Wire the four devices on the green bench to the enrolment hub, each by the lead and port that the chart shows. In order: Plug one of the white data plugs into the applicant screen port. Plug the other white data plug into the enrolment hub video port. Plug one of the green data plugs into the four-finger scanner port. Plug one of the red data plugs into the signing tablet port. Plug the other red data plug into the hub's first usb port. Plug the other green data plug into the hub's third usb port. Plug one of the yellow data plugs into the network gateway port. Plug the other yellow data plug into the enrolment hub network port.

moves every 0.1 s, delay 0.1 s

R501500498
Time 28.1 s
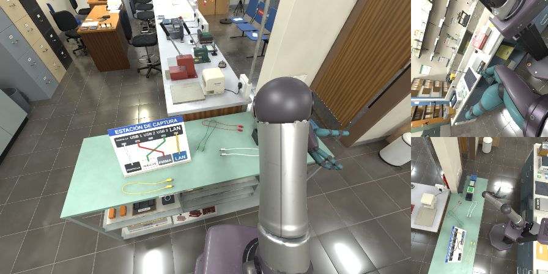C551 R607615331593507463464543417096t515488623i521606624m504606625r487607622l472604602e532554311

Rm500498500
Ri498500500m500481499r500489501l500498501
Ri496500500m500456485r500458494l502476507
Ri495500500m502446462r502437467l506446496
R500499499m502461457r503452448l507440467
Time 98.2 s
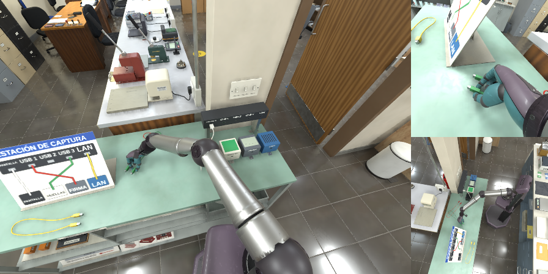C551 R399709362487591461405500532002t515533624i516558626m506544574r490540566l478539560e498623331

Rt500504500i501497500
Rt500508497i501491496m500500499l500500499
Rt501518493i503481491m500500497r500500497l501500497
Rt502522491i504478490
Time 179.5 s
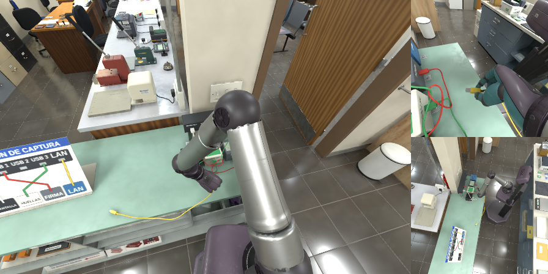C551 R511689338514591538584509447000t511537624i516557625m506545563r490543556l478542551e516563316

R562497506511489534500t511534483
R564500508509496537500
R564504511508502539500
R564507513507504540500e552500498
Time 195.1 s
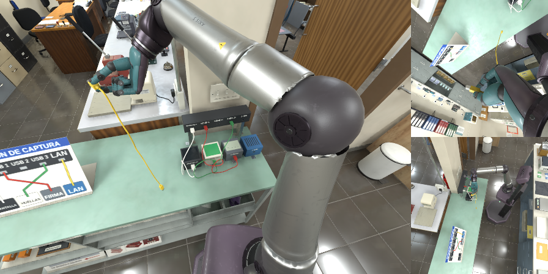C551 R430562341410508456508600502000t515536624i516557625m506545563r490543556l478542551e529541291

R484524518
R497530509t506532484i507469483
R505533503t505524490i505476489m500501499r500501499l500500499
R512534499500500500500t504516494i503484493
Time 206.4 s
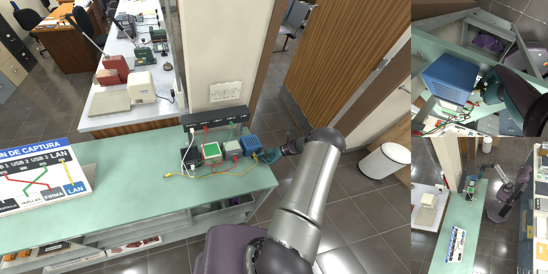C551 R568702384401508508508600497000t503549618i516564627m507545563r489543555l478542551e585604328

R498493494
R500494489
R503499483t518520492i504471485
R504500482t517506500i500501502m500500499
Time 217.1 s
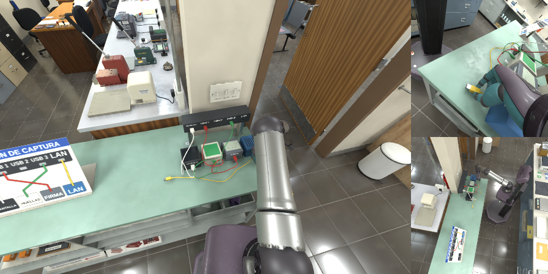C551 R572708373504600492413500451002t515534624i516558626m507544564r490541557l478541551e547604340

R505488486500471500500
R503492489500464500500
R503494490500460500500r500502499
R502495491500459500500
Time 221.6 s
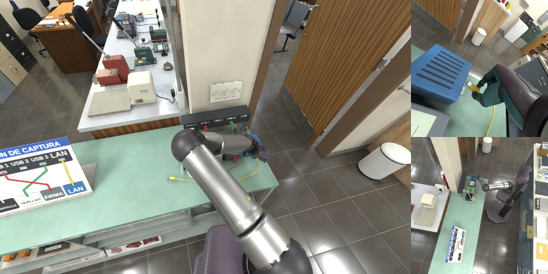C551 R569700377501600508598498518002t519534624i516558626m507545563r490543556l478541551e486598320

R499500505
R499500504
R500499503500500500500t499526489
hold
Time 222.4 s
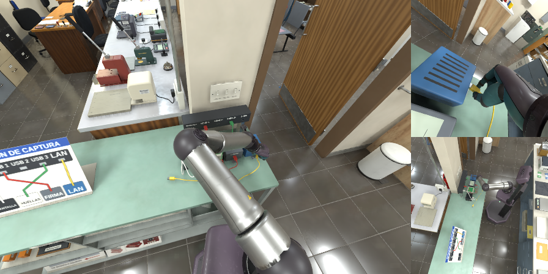C551 R568700380500600507598499518002t517535624i516558626m507545563r490543556l478541551e487598321

R499499503
R498500505t501525490i505472487
R498500506
hold
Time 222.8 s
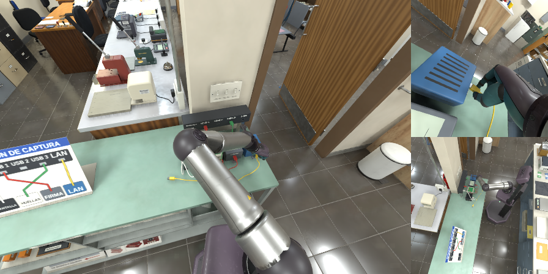C551 R568700380500600506598499518002t516535624i516558626m507545563r490543556l478541551e487599321

hold
hold
R499499501
R500499497
R501499494
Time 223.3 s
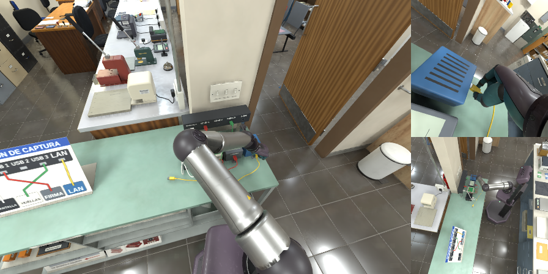C551 R568700381500600506598499518002t515535624i516559626m507545563r490543556l478541551e487599321

R502499491
hold
hold
hold
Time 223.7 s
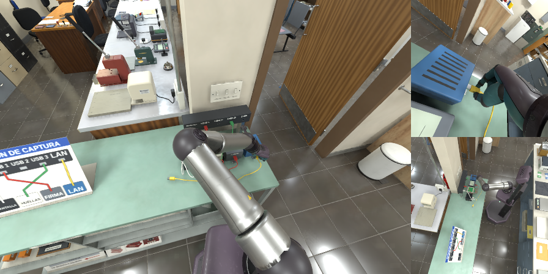C551 R568700378499600507598499518002t514535624i517558626m507545563r490543556l478541551e487597320

R501500498t505525490
hold
hold
hold
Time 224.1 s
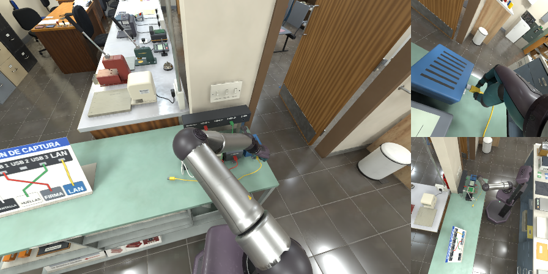C551 R568700378499600507598499518002t515535624i517558626m507545563r490543556l478541551e487597320

R503505492500501500500
R506511486499503500500
R507516482
R506516485500503501500
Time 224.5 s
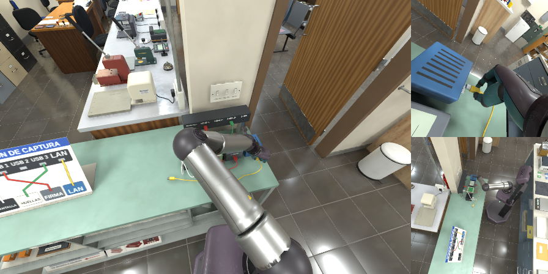C551 R569702376500600507598499517002t515535624i517558626m507545563r490543556l478541551e487598320

R504515489
R503514493
R502509496
R501505498t506525490
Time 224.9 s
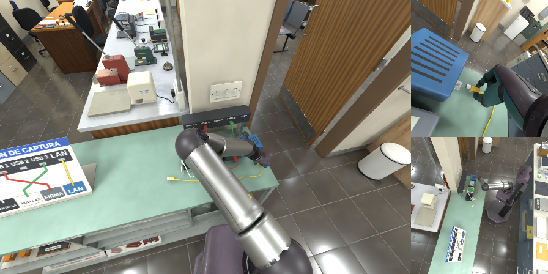C551 R571708372499600507599500515002t515535624i517558626m507545563r490543556l478541551e488601322

hold
hold
hold
hold
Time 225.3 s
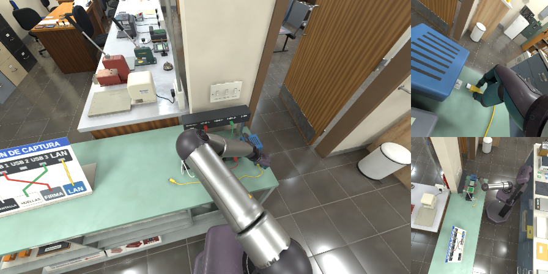C551 R571709372499600507599500515002t516534624i517558626m507545563r490543556l478541551e488601322

R500499499499500500500t502516494i502483493
R500499500t500503499i500497499
Rt500498500i500502500
Rt500496500i500503500
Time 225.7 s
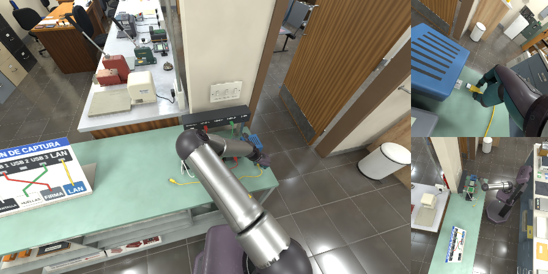C551 R571709372499600506599500515003t516534624i517559626m507545563r490543556l478541551e488601322

Rt500493500i500508500m500500502r500499501l500499501
Rt499493500i498508499m500499505r500499502l501498503
R501499498502499500500t499497500i498505499m500498507r500498506l500498505
R501499498504498500500i498501499m500499507r500499504
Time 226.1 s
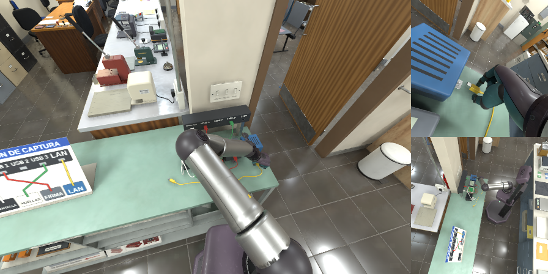C551 R570709372499600506599500515014t516527624i517566626m507545565r490542557l478540552e488601322

R501500497506498501500m500500502r500499506l500500502
R501500498507498501500i500499500m500500502r500499505l501500502
R501500498507498502500m500500502r500499503
R501500498507498502500r500500502l501500502
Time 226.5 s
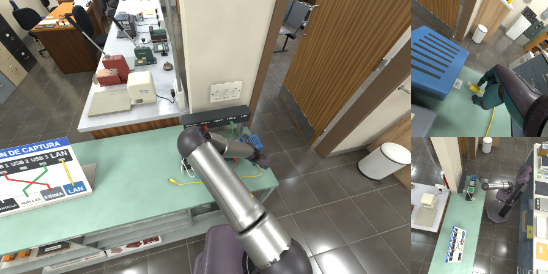C551 R570709372498599511599500517014t515526624i515568625m507543571r490540564l478539557e490598323

R501500497507498502500m500500502l500500502
R502500497507498501500
R501500497507497501500m499500502
R501500498507497501500
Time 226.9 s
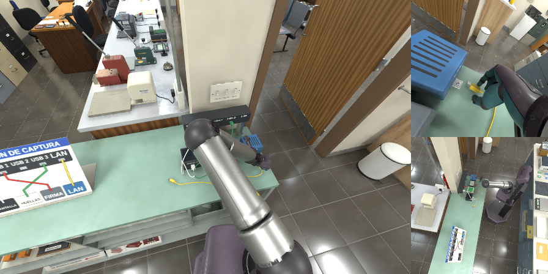C551 R570709372496598519598500519014t515526624i515567625m507543573r490540566l479539559e496592325

R501500498507497502500
R502500498506498502500
R501500497506498502500
R501500497506498501500
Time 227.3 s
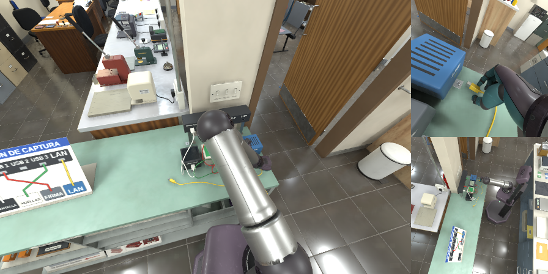C551 R571709372494596527597500522014t515527624i515567625m506543574r490540566l478539559e505586327

R501500497507498501500
R501500498507498501500
R501500498507498502500
R501500498506498502500
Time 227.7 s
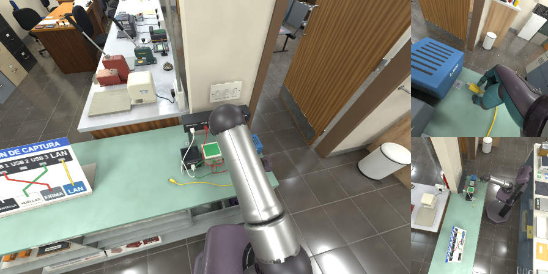C551 R571709371492594533597500525013t515527624i515567625m506543574r490540566l478539559e513583329

R500500499505498501500
R500500499
hold
hold
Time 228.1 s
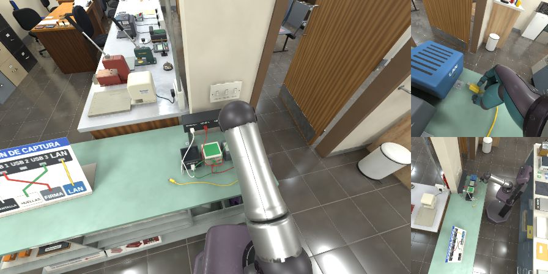C551 R570709371490592539596500527013t515527624i515567625m506543574r490540566l478539559e518582330

hold
hold
Rt499500500
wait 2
R502500500500508501500t499504500i500496500
R503500501500515501500
R502500501500514501500i500496500
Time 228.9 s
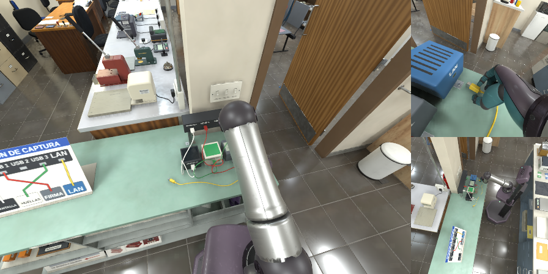C551 R571709371490592539597500525012t515527624i515566625m506543574r490540566l478539559e518582330

Rt500504500i500496500
R501500500t500503500i500496500
Rt500504500i500495500
Rt500501500i500499500
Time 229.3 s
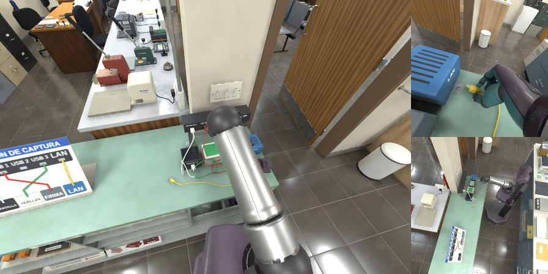C551 R571709372494592540599501513006t515532624i516562626m506543575r490540566l478539559e510585329

Rt501510497i501491497m500500498r500500499l501500499
Rt502520492i503481492m500500497r500500497l501500497
Rt503526489i505476489m500500497
Rt502518494i503484494m500500497r500500497l501500497
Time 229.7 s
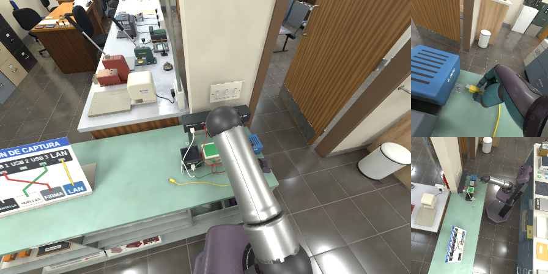C551 R571709372494592540599501513003t515533624i516559625m506543573r490540565l479539558e510585329

Rt501510497i502491497m500500497r500500497
Rm500500497r500500497l500501498
Ri501491497m500500497r500500497l500500498
Rm500500497r500500497l500500498
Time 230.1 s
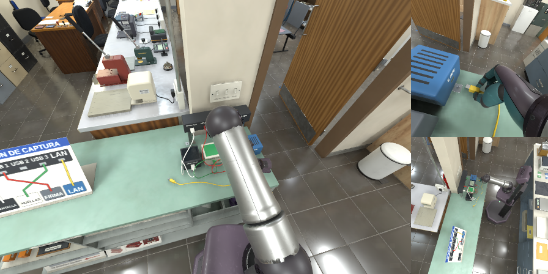C551 R571709372494592540599501513003t515534624i516559625m506544569r490540561l479539555e510585329

hold
R500495499501499500500t501514495i502487495m500500497r500501498l500501498
R499487499501496499500i502486495
R498479500501494499500t502516495i503485495m500500497r499501498l500501499
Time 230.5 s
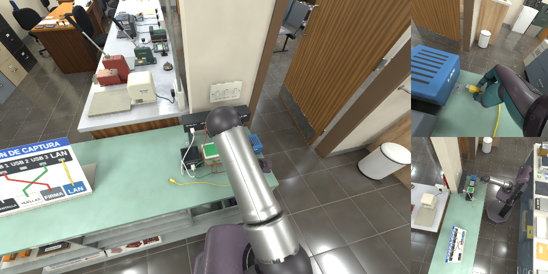C551 R571709372494592540599501513003t515534624i516559625m506544566r490540558l479540552e510585329

R497475502500493499500m500501498r499501499l500501499
R496478506500494500500
R496486511500496500500
R496493512r500502499l500501500
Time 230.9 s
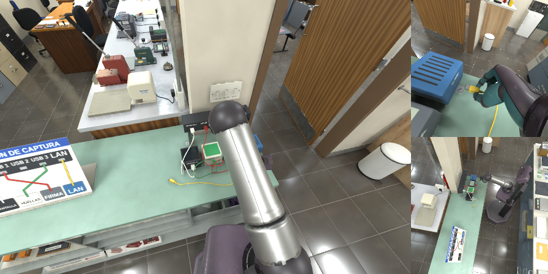C551 R570702373492591540598499520003t515534624i517559625m506545563r490541557l478541551e512578326

hold
hold
hold
hold
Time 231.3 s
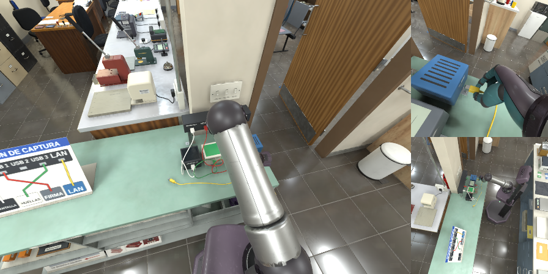C551 R569700376492591540598499522003t515534624i517559625m506545563r490543556l478542551e510577325

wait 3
R501500502501503501500
R501500505502505502500t504516495
R500500507501505501500
R500500506
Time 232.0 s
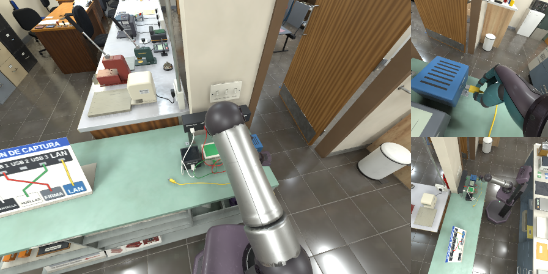C551 R569700377492591541598500519003t515534624i517559625m506545563r490543556l478542551e509578325

R499500504500501500500
R500500503
hold
R500499502t503518494i501484494
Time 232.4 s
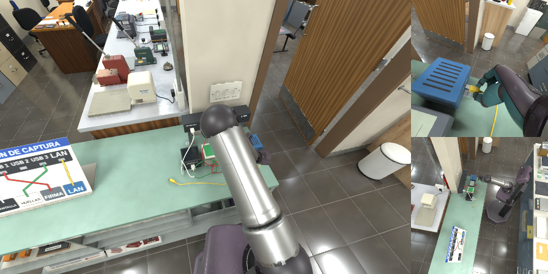C551 R568700379492591541599501517003t515534624i517559625m506545563r490543556l478542551e506580325

Rt504521492i502480492
R499498501t506525490i504477490
R499498501t506528488i505474488
R499498502t507531486i506471486
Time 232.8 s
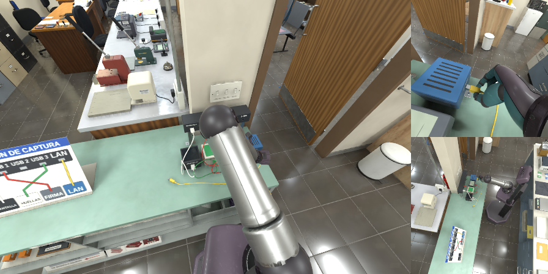C551 R568700379492591541599501517002t514535624i516559625m506545563r490543556l478542551e506581325

R498499504t507533484i507468483
R498500506
hold
hold
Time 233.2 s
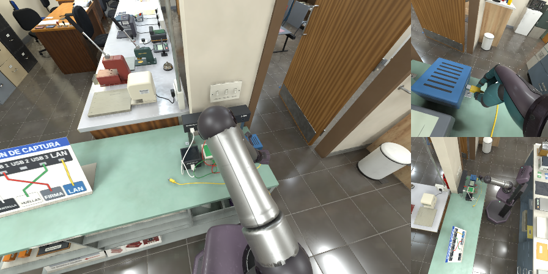C551 R568700380493591541599501517001t513536623i516559625m506545563r490543556l478542551e504581325

hold
R498499502
R498499500
R499499498t510532484
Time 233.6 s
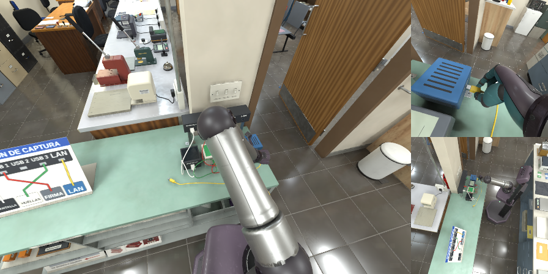C551 R568701380493591541599501516001t513536623i516559625m506545563r490543556l478542551e504582325

R499499497
hold
R500499498
hold
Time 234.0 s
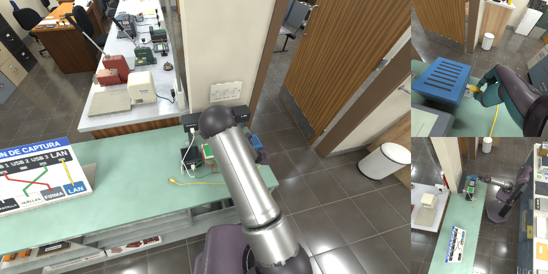C551 R568701379493591541599501517001t516535624i516559625m506545563r490543556l478542551e505581325

hold
hold
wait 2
R501498500498497496500
R501498500497494493500t505530486i506471485
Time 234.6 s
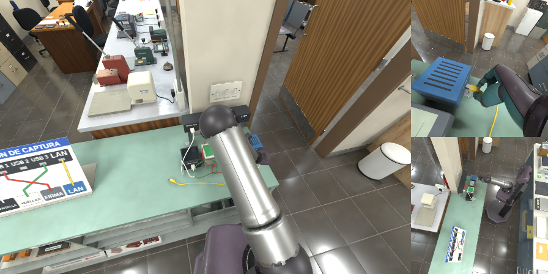C551 R568700379492591541599500517002t516535624i516559625m506545563r490543556l478542551e506580324

R500498501497494493500t504522491i504478491m500501499r500500499
R500499501t504516494i503484494l500500499
R500499502t503520493i503480492
R500500503t504523490i504476489
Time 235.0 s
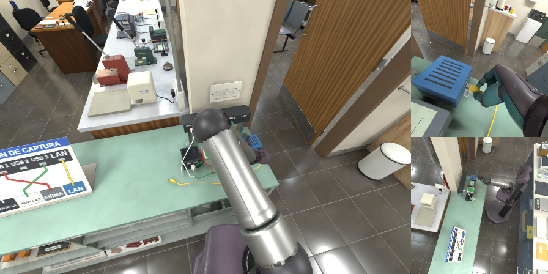C551 R568700379497592538597494523003t516535624i516559625m506546562r490543555l478542550e501583324

Rt505527488i505474487l501500501
Rt506530486i506471485r500500501
R500500502t507533484i507468483
hold
